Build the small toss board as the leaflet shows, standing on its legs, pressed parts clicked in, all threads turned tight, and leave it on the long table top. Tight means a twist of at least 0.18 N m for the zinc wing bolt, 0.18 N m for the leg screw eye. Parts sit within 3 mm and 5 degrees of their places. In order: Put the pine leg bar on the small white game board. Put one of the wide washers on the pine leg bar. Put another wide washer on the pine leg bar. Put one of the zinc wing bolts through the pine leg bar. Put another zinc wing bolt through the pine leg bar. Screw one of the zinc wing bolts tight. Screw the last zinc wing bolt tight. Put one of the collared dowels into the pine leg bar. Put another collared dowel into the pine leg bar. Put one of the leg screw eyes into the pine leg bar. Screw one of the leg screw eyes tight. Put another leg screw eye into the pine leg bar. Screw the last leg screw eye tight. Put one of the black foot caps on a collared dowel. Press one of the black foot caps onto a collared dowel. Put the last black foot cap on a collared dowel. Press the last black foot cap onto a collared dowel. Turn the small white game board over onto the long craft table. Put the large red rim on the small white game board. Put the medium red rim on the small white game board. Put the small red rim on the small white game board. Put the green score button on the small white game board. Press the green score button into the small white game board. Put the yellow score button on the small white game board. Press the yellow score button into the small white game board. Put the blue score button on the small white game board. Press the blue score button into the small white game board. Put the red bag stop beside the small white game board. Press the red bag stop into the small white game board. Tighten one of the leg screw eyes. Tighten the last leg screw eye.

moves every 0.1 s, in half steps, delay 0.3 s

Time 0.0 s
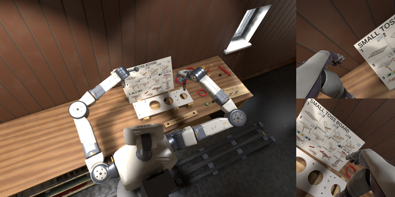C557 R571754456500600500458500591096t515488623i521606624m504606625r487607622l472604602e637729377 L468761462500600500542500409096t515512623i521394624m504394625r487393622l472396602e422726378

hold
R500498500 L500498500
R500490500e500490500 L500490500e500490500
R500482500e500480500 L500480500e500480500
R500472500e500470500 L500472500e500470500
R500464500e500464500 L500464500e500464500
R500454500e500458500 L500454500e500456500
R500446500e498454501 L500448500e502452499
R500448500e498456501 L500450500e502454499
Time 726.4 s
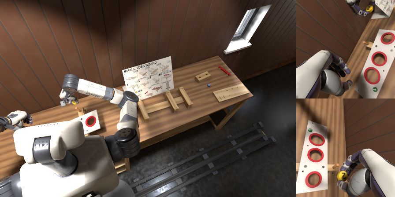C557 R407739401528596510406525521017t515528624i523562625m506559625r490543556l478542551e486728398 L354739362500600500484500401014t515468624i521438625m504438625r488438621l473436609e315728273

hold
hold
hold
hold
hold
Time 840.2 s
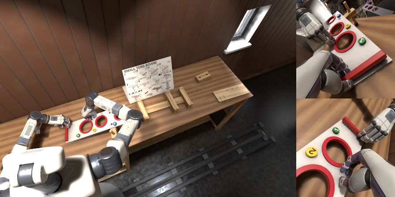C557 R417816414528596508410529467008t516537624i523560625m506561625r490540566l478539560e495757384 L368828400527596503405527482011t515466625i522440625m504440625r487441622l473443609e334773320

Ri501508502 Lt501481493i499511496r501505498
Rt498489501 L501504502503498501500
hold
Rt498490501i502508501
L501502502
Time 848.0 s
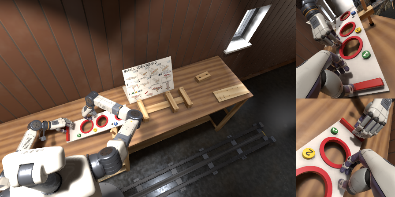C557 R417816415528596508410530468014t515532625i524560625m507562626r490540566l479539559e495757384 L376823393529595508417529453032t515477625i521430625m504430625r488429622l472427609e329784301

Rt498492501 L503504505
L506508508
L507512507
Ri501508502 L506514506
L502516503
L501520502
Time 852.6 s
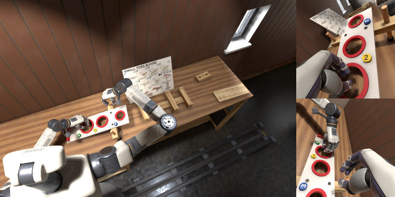C557 R454763414500600500400500509014t515532625i523561625m506562626r490540566l479539559e539728363 L407815397529595507432526432014t515467624i521439625m504438626r488438622l472436609e343788305

L503506501
L506512501
L510520501
L511524502
L510528501
L504524499
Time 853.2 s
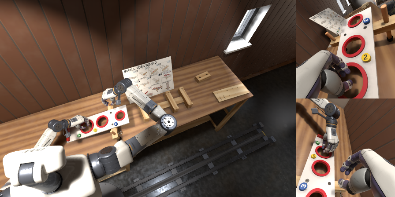C557 R454763414500600500400500509014t515532625i523561625m506562626r490540566l479539559e539728363 L408817397529596507431526432014t515467624i521439625m504438626r488438622l472436609e343788305

L497516495
L486506490
L477502487
L470500484
L462500479
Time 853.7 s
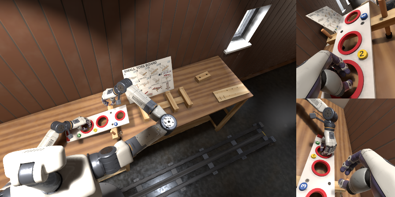C557 R454763414500600500400500509014t515532625i523561625m506562626r490540566l479539559e539728363 L409822397529596507431526432014t515467624i521439625m504438626r488438622l472436609e345789304

L453500473
L446502469t499503501
L443502468t499504501
L443502468t499505502
L443502468t498506502
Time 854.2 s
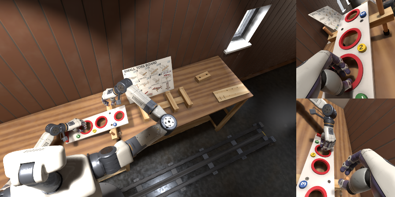C557 R454763414500600500400500509014t515532625i523561625m506562626r490540566l479539559e539728363 L401822393529595508432526432011t516464623i521439625m504438626r488438622l472436609e339790299

L446502469t498507502
L444502470
L445502467t498507501
L443502468t498507501
L444502470
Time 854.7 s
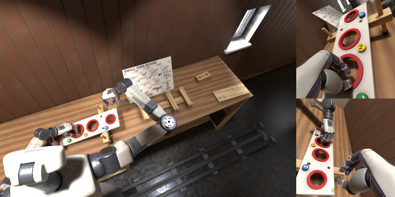C557 R454763414500600500400500509014t515532625i523561625m506562626r490540566l479539559e539728363 L387822385529595508432526432012t516465624i521439625m504438626r488438622l472436609e329789289

L450502471t498507500
L468502480
L486500493
L497490502
L498478504t499504501
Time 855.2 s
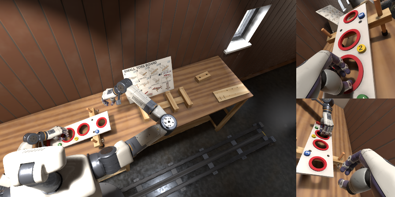C557 R454763414500600500400500509014t515532625i523561625m506562626r490540566l479539559e539728363 L373822377529595508432526432014t515468624i521439625m504438626r488438622l472436609e321787280

L496466501t499502501
L492464498t501496500
L491468497
L493478497t501496499
L497488499
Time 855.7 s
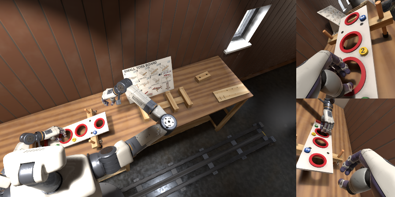C557 R454763414500600500400500509014t515532625i523561625m506562626r490540566l479539559e539728363 L371818376529596507431526432020t514473625i521439625m504438626r488438622l472436609e319785279

hold
hold
hold
L499494498
L497484499
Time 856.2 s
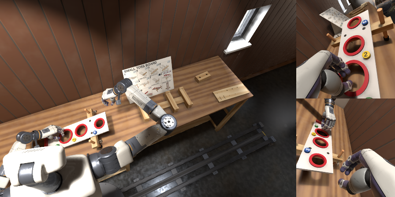C557 R454763414500600500400500509014t515532625i523561625m506562626r490540566l479539559e539728363 L369813376529596507431526432014t515468624i521439625m504438626r488438622l472436609e317784279

L502472503500502500500
L516466506503506501500
L550468517506516501500
L582472530508524502500
L606476538509528503500
L614478542509530503500
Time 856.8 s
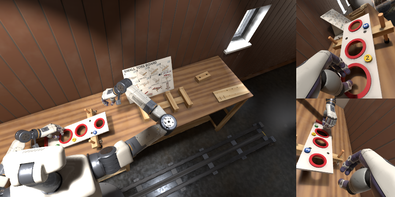C557 R454763414500600500400500509014t515532625i523561625m506562626r490540566l479539559e539728363 L370808376529595508430526433014t515468624i521439625m504438626r488438622l472436609e317783281

L616480541509530503500
L613480540511530502500
L606482538511528502500
L593488532508524502500
L568502522506516501500
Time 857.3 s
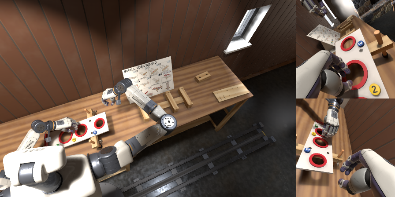C557 R454763414500600500400500509014t515532625i523561625m506562626r490540566l479539559e539728363 L396802385528596508416529454014t515468624i521439625m504438626r488438622l472436609e328783301

L538516513503508501500
L516524506
L507524503
L506520501
L503516501
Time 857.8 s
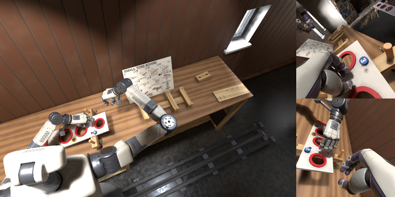C557 R454763414500600500400500509014t515532625i523561625m506562626r490540566l479539559e539728363 L416801392528596509409529472014t515468624i521438625m504438626r488438622l472436609e341780315

L503514501
L500512500
L500512500m500501500
L500514500t501493498i500504499m500502499
Lt502486496i500507498m500504498
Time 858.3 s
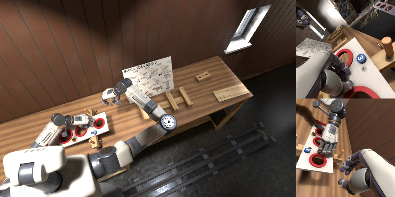C557 R454763414500600500400500509014t515532625i523561625m506562626r490540566l479539559e539728363 L418806393529595509409530472014t515468624i521439625m504439625r488438622l472436609e343782315

Lt502482494i500510497m500505498
hold
Lt499512504i500495502m500496502
Li500493503m500495502
Rt500499500i500502501m500499499 Lt499512504i500492503
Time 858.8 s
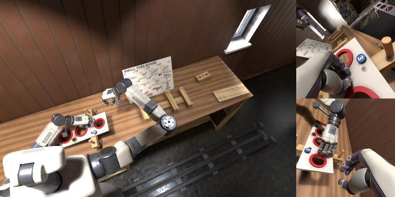C557 R454763414500600500400500509014t515532625i523561625m506562626r490540566l479539559e539728363 L418806393529595509409531472000t516456620i521443624m504442624r488438622l472436609e343782314

Rt500490502i500513503m499493494 Lt499507502m500497501
Rt500476502i499529502m499482476 Lt499506502i500493502m500498501
Rt500463499i496534499m499483461 Lt499507502i500492502
Rt501469498i493529496m501490462 Lt499508502m500498501
Rt500480497i494517496m501500475 Li500492502
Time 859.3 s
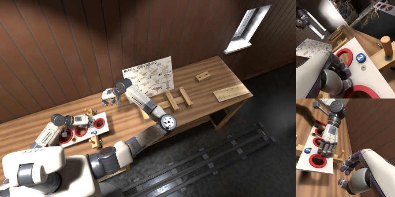C557 R454763414500600500400500509017t515530625i524565627m506559624r490540566l479539559e539728363 L417806393529595509409531472008t516463623i521442625m504439625r488438622l472436609e343782314

Rt500490498i496508498m501501488 Lt499509502
Li500492501
Ri499500500m500500498 Lt499509501
R501504504498502501500t500514501i499489501 Lt499509501m499499500
R497510507494504502500t500516501i499488501 Lt499509501
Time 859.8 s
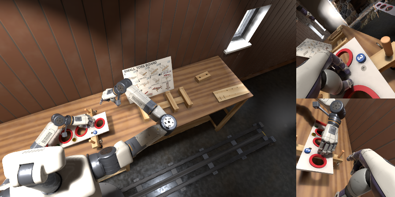C557 R454763414500600500400500509069t515490624i516605624m506544576r490540566l479539559e539728363 L418806393529595509409530472011t515465624i521440625m504438625r488438622l472436609e343782315

R491518511487508506500t500515501i500486501 Li501496501
R487526516479514509500t500512500i500488500e487512513
R484532520476516511500t500513500i500488500 Lt499507502i501497502
R484534520476518511500t500513500i500490500
R483536518475518509500t500511500i500488500 Li500498501m501500500
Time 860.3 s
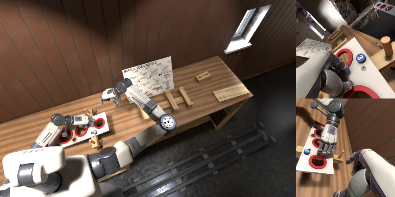C557 R453765414498600496401499512049t515504624i515592625m506544574r490540566l479539559e538730364 L418806393529595509409530472016t515468624i521436625m503438625r488438622l472436609e343782315

R483536518475518509500t500509500i500488500 Lt499505501m501501500
R483536518476516511500t500508500i500487500
R483536518474518512500t500509500i500488500 Lt499504501i500498501
R483536518474518512500t500510500i500494500 Li500499501
R483538518476518511500t500504500i500495500 Li500499500
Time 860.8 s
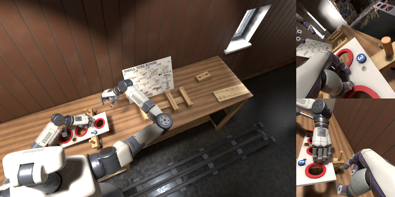C557 R448773418487596475404494528022t515521625i515573626m506543574r490540566l479539559e534735367 L418806393529595509409530472017t515470625i521437626m504438625r488438622l472436609e343782315

R483538518476516511500t500504500 Lt499503501
R483536518475516509500t500503498i501493498r500500499 Li501499500
R485538517473518510500t500502500i500499500 Lt499503500i501500500
R485536517476518511500i500501500 Lt499503500i500501500
R483536518476518511500 L503514501500502500500
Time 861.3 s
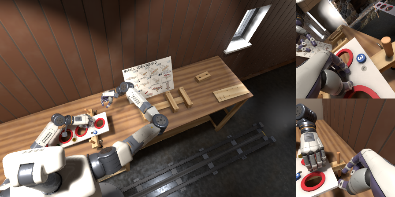C557 R443781421472586458410492544006t515531625i515561626m506543574r490540566l479539559e529742370 L418806393529595509409530472017t515469625i521437626m504438625r488438622l472436609e343782315

R483536518475518509500 Lt499502500i500502499
R482538517473518510500 L500514500
R484538515476518511500 Lt499501500
R484538515476516511500e478524503 Lt500501501
R484538515474516512500
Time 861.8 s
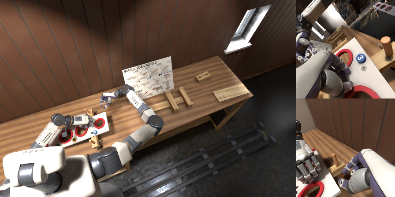C557 R438790425457572445419496559004t515533625i516560625m506544574r491540566l479539559e524750371 L418806393529595509409530473017t515470625i521437626m504438625r488438622l472436609e343782315

R484538515473518510500
R484540515475518509500
R484538515476518511500 Lt499501501
R483538514476518511500 Lt499501500
R486532512478516510500
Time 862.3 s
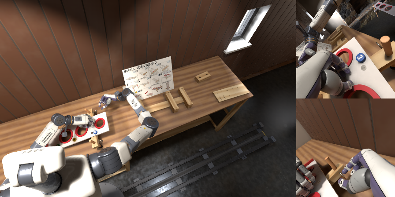C557 R433799428441553439429503570004t515533625i516560625m506544574r491540566l479539559e517757372 L418806393529595509409530473015t515468625i522439625m504438625r488438622l472436609e343781315

R489524509483510507500
R496516508491506504500
hold
hold
hold
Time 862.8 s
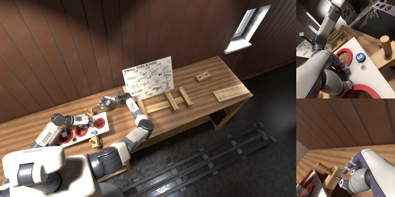C557 R429806431429535439439512578004t515533625i516560625m506544574r491540566l479539559e511764372 L418806393528595509408530473014t515468624i522439625m504438625r488438622l472436609e343781315

R499502503 Lt500502501
R498504501
R491508494
R484514487
R479518483
R479518483
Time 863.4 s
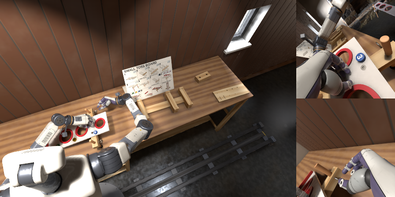C557 R428807432428534439439512579004t515533625i516560625m506544574r491540566l479539559e510765372 L418806393529595509409530473014t515467624i522439625m504438625r488438622l472436609e343781315

R481514486496502498500
R486510490490506492500
R492506496471516474500e524464515 Lt500503501
R499504498450524457500
R502500503446526454500
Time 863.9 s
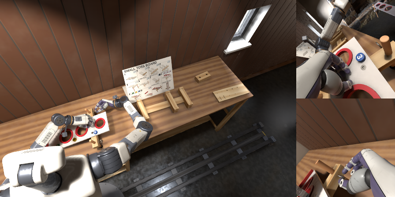C557 R423810427428534439440513579004t515533625i516560625m506544574r491540566l479539559e510767370 L418806393529595509409530473013t515467624i522439625m504438625r488438622l472436609e343781315

R501502502455522460500t500502500i500499500
R501502502471514474500t500510497i501491497m500500499l500500499
R502500503484508487500t502522492i503480492m500500497r500500497l500500497 Lt500504501
R501500502491504494500t502522491i503481492
R499500503494502494500t502510497i502490497m500500497r500500497l501501497
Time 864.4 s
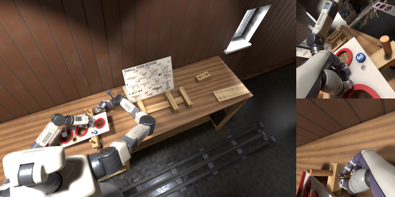C557 R422811426428534440464557574004t515533625i516560625m506544574r491540566l479539559e514756375 L418806393529595509408530473013t515467624i522439625m504438625r488438622l472436609e343782315

R501500504494502494500t502510497i502487495m500500497r500500497l501501498
R501500504490504492500t503512495i503485493m500500497l501501498
R499500503475512480500t504513495m500500497r500500497l500500498
R499498503459518467500t504514495i503486494m500500497l500500498 Lt500505501
R499498503457520464500t504515495i502484494m500500497r499500497l500500498
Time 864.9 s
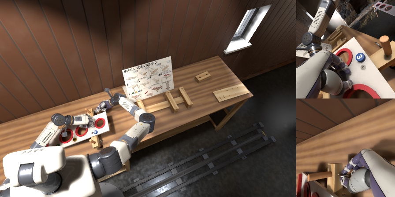C557 R423811426428535440473566570000t514539623i516555625m506544570r491540562l479540556e514753377 L418806393529595509409530473013t515467624i522439625m504438625r488438622l472436609e343782315

R499498503458518465500t505517494i502481492m500500497r499501498l500501498 Lt500505500
R501500502460516469500t507516494i502482492m500500497e463478527
R499498503464516471500t507511496i500487494r500501499l500501498
R501500502477510479500t509506499i496493497m500501498r500501499 Lt501505501
Rt504502500i499503502
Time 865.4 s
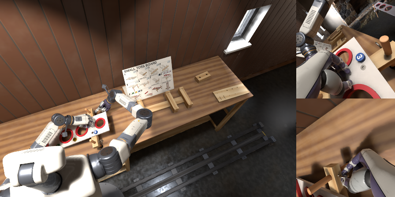C557 R423811426428535440501587549000t511540623i518555625m506544566r490540558l479541552e509748382 L418806393529595509409530473013t514467624i522439625m504438625r488438622l472436609e343782315

Rt504501500i499505502r500502499 Lt502505502i499499501
Rt505500500i499505501m500500501r500501500l500500501
Rt505499500i499505501m500499503r500500502l500499502
Rt504499501i499505502m500499504r500499503l501499503
Rm500499504r500499503l501499503
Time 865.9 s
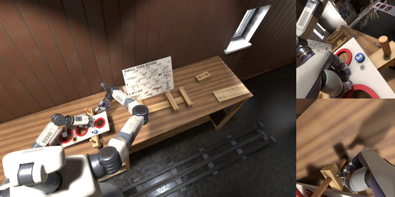C557 R423811426428535440517593533000t510541623i517549623m506545563r490542556l478542551e504745386 L418806393529595509409530473014t514468624i521439625m504439625r488438622l472436609e343782315

R501504502506496506500t503506499i500499500m500500502 Lt503505501
R500504500518490517500t503506498i500500499m500500499r500501499l500500499
R500504500534482530500t503505499i500500501
R500504500550476543500t503503499i500502501m500500499r500500499l500500499
R501504502553474547500t502502499i499503501m500500501r500500501l500500501 Lt503505502
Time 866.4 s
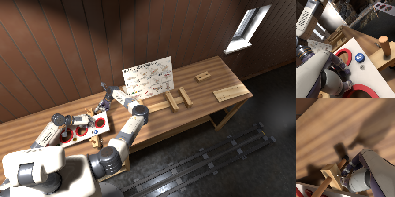C557 R423811427428535440515592535000t513538624i517551623m506544568r490541560l479540554e505746385 L418806393529595509409530473014t514468624i521439626m504438625r488438622l472436609e343782315

R498504501546478541500t501499500i499506501m500500502r500500502 Li500498500
R498502501533486528500t501495501i499509502m500500504r500500504l501499506
R501502502521492517500t501494501i499509502m500500504r500499504 Lt503505501
R502500503512494511500i499508502m500501504r500500503l500499504 Li500501500
R507496507508496509500i499503500m500500502r500500502
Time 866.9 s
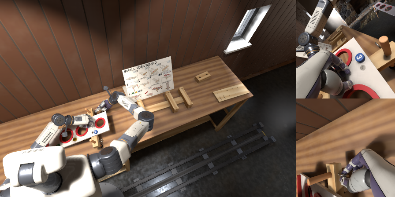C557 R423811427428534439478572566000t514538623i517552623m507544567r490542560l478541554e513752378 L418806393529595509409530473014t515468625i521439626m504438625r488438622l472436609e343781315

R512492511507496507500m500500502r500500502l500500501
R519490518509496506500
R525478520511494509500m500500502r500499501
R528466513516492509500m500499501r500499501e519486497
R526444495527486511500i500499500e538472489 Li501501500
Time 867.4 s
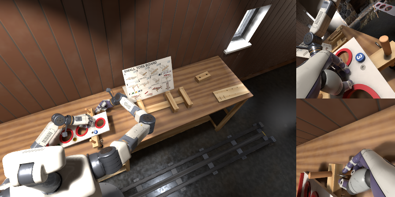C557 R424810428428534439467560573005t515533624i515561625m507544572r490541564l478539559e514754376 L418806393529595509409530473014t515468624i521438626m504438625r488438622l472436609e343781315

R522418471545474518500 Lt502506501
R520402453560466525500
R517402443568462527500
R519422437571458527500
R519454435575456530500 Lt501505501
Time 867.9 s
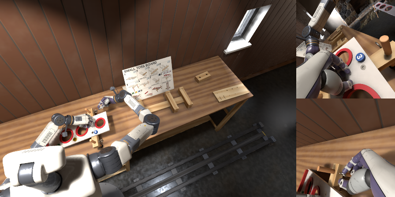C557 R430798428432541439453539579004t515533624i515561625m507543574r490540566l479539560e522750373 L418806393529595509409530473014t516468624i521439626m504438625r488438622l472436609e343782315

R521480431577454533500 Li499499499
R523492430579454532500
R522498428579454532500e521524455
R522500428580454534500e514540452 Li500500501
R522502428580452534500e506552448
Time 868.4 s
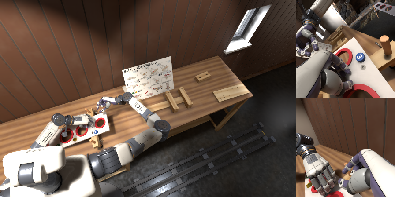C557 R435782412440563450424475560004t515533624i516560625m507543574r490540566l479539560e535746361 L418806393529595509409530473014t516468624i521439625m504438625r488438622l472436609e343782315

R525502429579452532500e504552447
R526504430579454532500e505538453 Lt501506502
R525506429580454531500e509526456 Lt500505502
R523522430578454530500e506524458
R522550432575454530500e499532455
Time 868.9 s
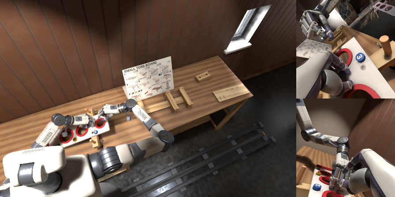C557 R441782394437573475426433492004t515533624i516560625m507543574r490540566l479539560e538755349 L418806393529595509409530473014t516468624i521439625m504438625r488438622l472436609e343782315

R523580437572456529500e492542452
R522600440570458526500e489544450 Lt500506501
R520598446560464522500e487538456
R515576461544474516500e491526468
R509548477525484510500e493514483
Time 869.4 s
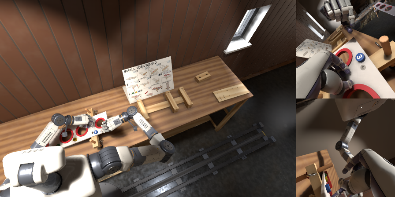C557 R446790377423564497460448425004t515533624i516560625m507543574r490540566l479539560e539763337 L418806393529595509409530473013t515467625i521439626m504438625r488438622l472436609e343782315

R502522492511492502500 Lt500507501
hold
hold
R501500502
R499502503
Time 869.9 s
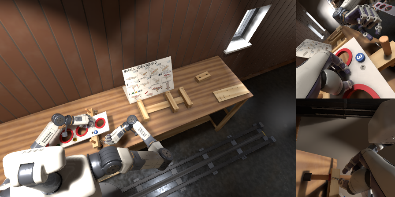C557 R449806368416554501482474405004t515533624i516560625m507543574r490540566l479539560e537768329 L418806393529595509409530473014t515467625i521439626m504438625r488438622l472436609e343782315

R489508502
R477514505 Lt500506501i500499500
R472516504
R471516503498500501500
R474514500496502501500
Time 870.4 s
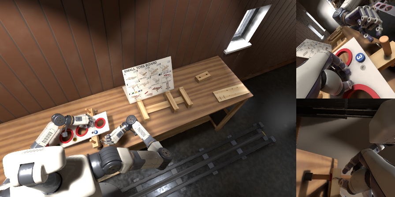C557 R448807368416554501483475405004t515533624i516560625m507543574r490540566l479539560e537769329 L418806393529595509409530473014t515468624i521439626m504438625r488438622l472436609e343782315

R481510500490506499500
R489506502466522499500 Li501499500
R497502502441538501500 Lt500507501
R501502502438540500500e503508462
R501502502450534500500t499503500i500497500
